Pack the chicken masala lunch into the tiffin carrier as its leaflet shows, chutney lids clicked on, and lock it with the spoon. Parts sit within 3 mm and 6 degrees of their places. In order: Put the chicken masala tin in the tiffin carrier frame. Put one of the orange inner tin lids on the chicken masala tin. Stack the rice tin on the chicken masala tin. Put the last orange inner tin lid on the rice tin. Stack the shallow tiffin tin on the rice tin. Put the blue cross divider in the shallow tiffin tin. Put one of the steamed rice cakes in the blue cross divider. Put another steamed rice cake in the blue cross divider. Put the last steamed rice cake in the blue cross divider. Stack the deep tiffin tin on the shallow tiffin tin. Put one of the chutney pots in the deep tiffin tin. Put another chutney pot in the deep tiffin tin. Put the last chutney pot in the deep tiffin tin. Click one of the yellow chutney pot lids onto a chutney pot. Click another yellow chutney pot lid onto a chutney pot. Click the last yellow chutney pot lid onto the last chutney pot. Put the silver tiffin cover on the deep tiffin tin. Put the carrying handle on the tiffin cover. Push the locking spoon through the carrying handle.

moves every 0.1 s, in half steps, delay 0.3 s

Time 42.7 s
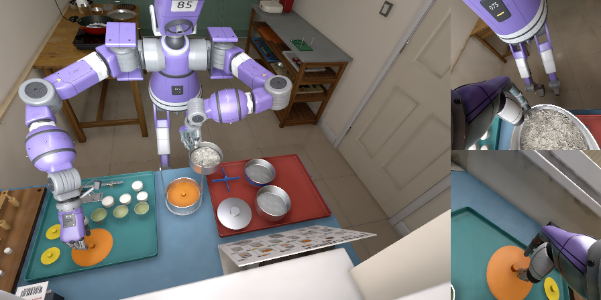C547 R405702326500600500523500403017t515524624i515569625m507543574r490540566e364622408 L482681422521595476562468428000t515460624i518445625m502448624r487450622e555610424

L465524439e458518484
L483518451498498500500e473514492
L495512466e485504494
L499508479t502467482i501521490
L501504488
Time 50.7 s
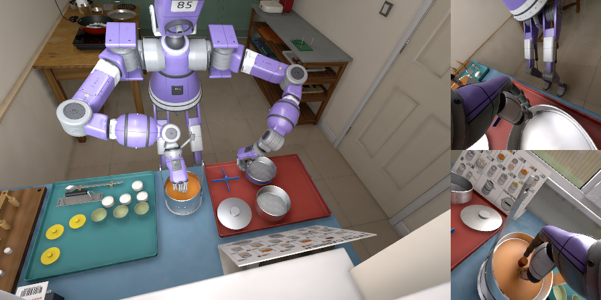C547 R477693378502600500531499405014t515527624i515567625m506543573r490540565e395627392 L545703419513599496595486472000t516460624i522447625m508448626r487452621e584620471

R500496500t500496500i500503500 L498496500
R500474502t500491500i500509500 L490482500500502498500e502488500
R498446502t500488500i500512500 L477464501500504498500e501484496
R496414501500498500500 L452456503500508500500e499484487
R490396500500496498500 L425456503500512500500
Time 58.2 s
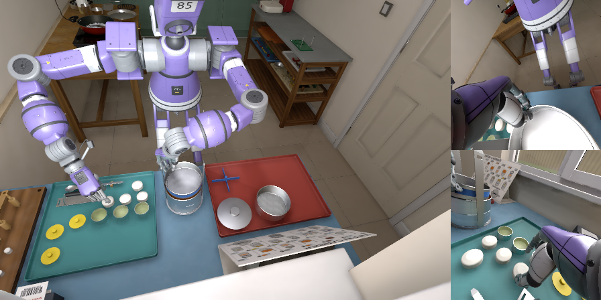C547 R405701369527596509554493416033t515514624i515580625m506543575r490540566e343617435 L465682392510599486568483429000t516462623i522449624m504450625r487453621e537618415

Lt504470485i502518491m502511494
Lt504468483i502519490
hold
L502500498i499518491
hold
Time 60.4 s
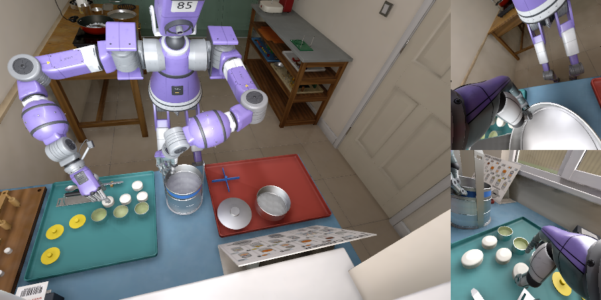C547 R405701369527596509554493416033t515514624i515580625m506543575r490540566e343617435 L465685390510597478567477430000t515462623i518448624m503451625r487453621e537619415

Lt500505500i500494500m499492500r500493500
Lt500509500i501490500m501487500r500487500
Lt499507500i501492500r500490500
Lt499502501i501495501r500491500
hold
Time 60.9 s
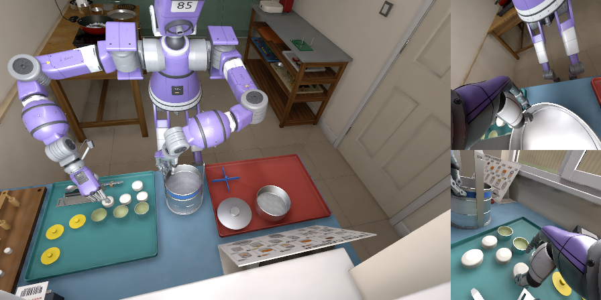C547 R405701369527596509554493416033t515514624i515580625m506543575r490540566e343617435 L465685390510597478567477430005t516465624i520444625m502446625r487449621e537619415

L502498502m501500500
L505498505t500496500i500503500m501502500r500503500
Lt500493500i500506500m500505500r500504500
Lr500504500
Lt500495500i500506500m500505500r500504500
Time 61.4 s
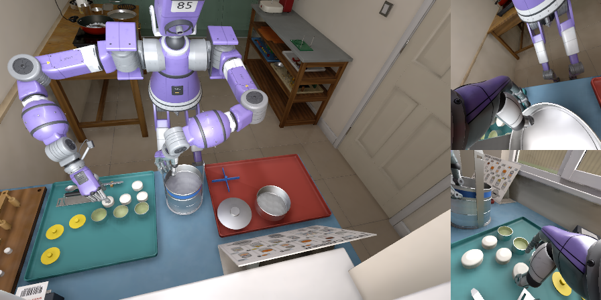C547 R405701369527596509554493416033t515514624i515580625m506543575r490540566e343617435 L465685390510597478567477430020t515471625i521436626m504435625r487436621e537619415

Lt500495500i500506500m500505500r500504500
Lt500495500i500506500m500505500r500504500
Lt500500499i500506499m500505500r500505500
Li500502499m500505500r500505500
Lt501490497i499506498m500501499r500507500
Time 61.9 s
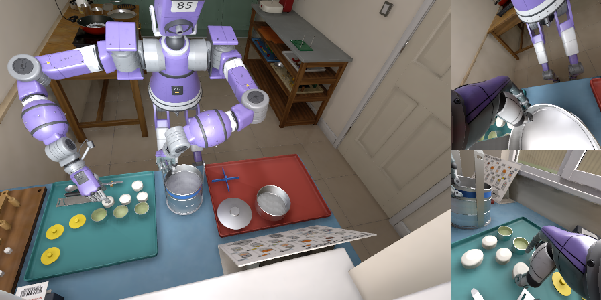C547 R405701369527596509554493416033t515514624i515580625m506543575r490540566e343617435 L465685391510597478567477430005t515463625i521444626m504442625r487442621e538619415

Lt502474491i498512495m501503497
Lt504463483i498519491m501507495
Lt505463480i498523489m501510495
Li499524488
Li498524488
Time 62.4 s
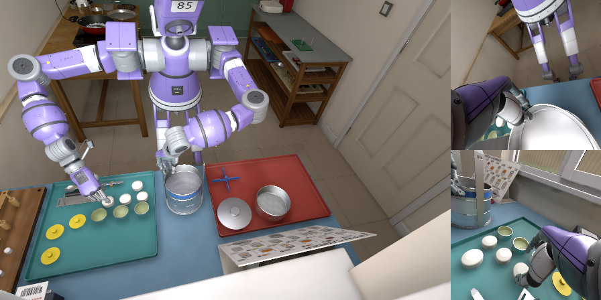C547 R405701369527596509554493416033t515514624i515580625m506543575r490540566e343617435 L465685391510597478567477430000t515460624i521446626m504447625r487450622e538619415

hold
hold
L500498502
L500492502
L500488500
L498490500
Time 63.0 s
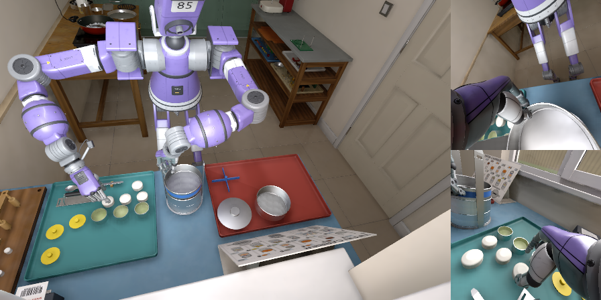C547 R405701369527596509554493416033t515514624i515580625m506543575r490540566e343617435 L465685391510597478568477430000t515459624i521446626m504447624r487451621e538619415

hold
L500498500
hold
hold
hold
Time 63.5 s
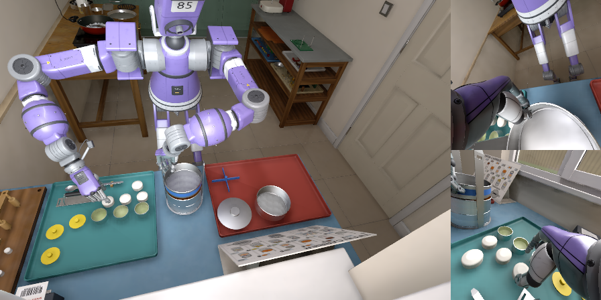C547 R405701369527596509554493416033t515514624i515580625m506543575r490540566e343617435 L465684391510597478568477430000t515459624i521446626m504447625r487451621e538618415

L499492496509498504500e496498499
L500488492519498508500e492504498
L500494492515500507500
L500504498
L500504500t504465481
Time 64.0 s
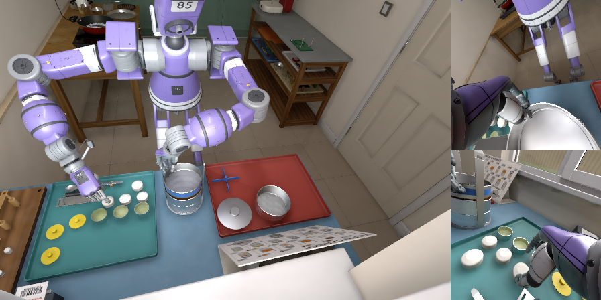C547 R405701369527596509554493416033t515514624i515580625m506543575r490540566e343617435 L465682390508598482569482430000t515459624i521446626m504447625r487451621e538618415

L500504498
L501504496
L499502494
L500506500493500496500
L499512504488500497500t502473487i498519491m500507496
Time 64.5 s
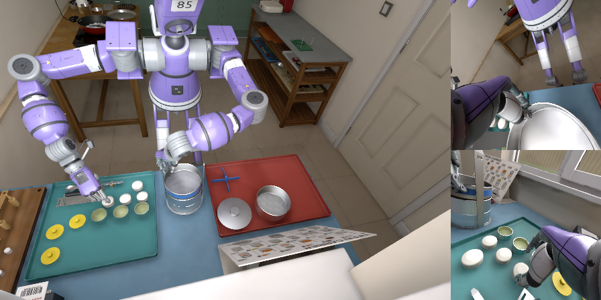C547 R405701369527596509554493416033t515514624i515580625m506543575r490540566e343616435 L465683390506599487569486429000t515459624i521446626m504447625r487451621e537619415

L499510504490500498500t501490497i500507498m500503499
L500506502t499500500i499500500m500499500r500499500
Lt498501500i497499500r500498500
Lt499501499i499498499m500497500r500497500
Lt499501499i499498499m500497500r500497500
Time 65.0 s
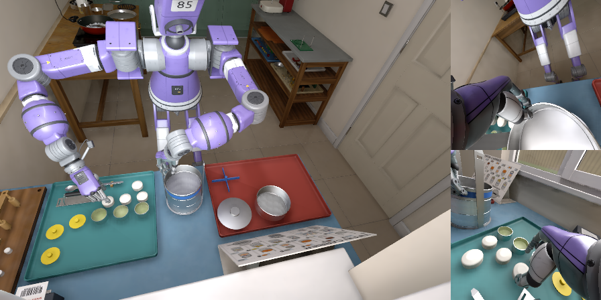C547 R405701369527596509554493416033t515514624i515580625m506543575r490540566e343616435 L465685390507598482569482430000t517459624i525446626m504447624r487451621e538620415

Lt500506499i499494499m500494500r500493500
Lt499511500i499491500m500491501r500490500
Lt500508500i500493500m500493500
Li500497500m500496500r500492500
L500496500m500499500
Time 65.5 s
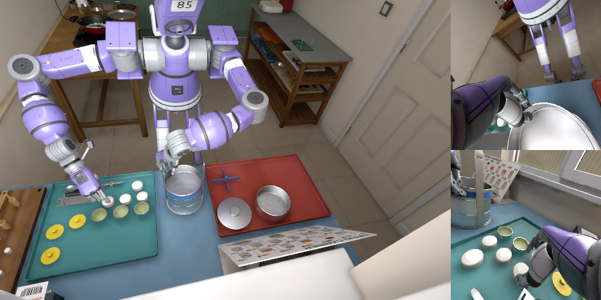C547 R405701369527596509554493416033t515514624i515580625m506543575r490540566e343616435 L465685390507598481569481430006t515463624i521442625m504442625r487447621e537619415

L500478500
L502460502
L509454506500494502500
L520460513501488504500e538476515
L540474523501480506500e561482528
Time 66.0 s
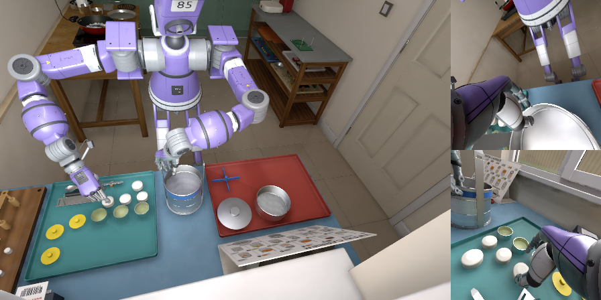C547 R405701369527596509554493416033t515514624i515580625m506543575r490540566e343616435 L465682390507598481569481430020t515471624i521435625m504435625r487436621e538619415

L557486536502472509500e582492545
L571498541502466511500e598502565
L577502542501462513500e601504579
L577508540499462512500e595508587
L577512538499462512500e589510596
